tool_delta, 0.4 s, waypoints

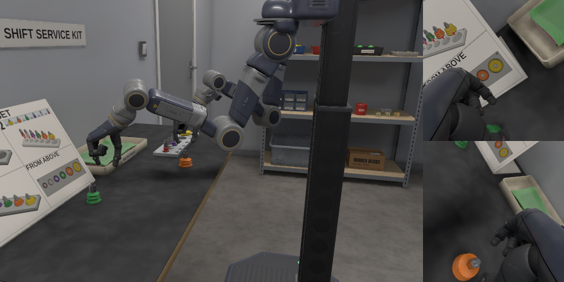R -91 347 1188, 0 100 0, -94 0 -35, 24, tips 15 19 125, 15 74 125, 7 43 74, -10 40 66, -21 39 60. L -307 348 953, 0 100 1, 97 0 -22, 24, tips 15 -20 124, 15 -74 125, 6 -43 74, -10 -40 66, -21 -39 59. Base. Camera 448, 0 28 96, 100 -1 0

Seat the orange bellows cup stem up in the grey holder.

R500500500500500500499t500500500i500499500m500500500r500500500l500500500 L432492499501499492501t500500500i500500500m500500500r500500499l499500500 B500500500
